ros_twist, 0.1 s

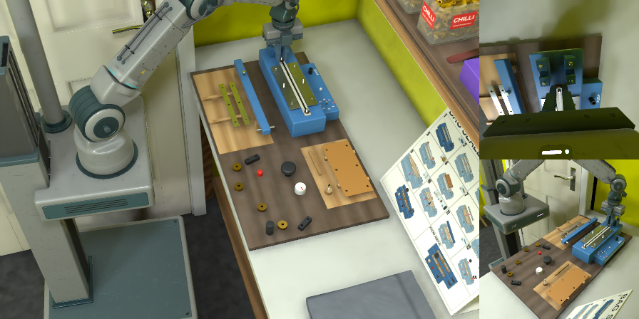R 600 290 96, 0 0 -100, 100 10 0, 11. Camera 217 -1179 1383, 11 64 -76, 98 -17 0

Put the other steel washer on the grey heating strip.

twist: {linear: {x: 0.000, y: 0.000, z: 0.000}, angular: {x: 0.00, y: 0.00, z: 0.00}}
gripper: {position: 0.026}
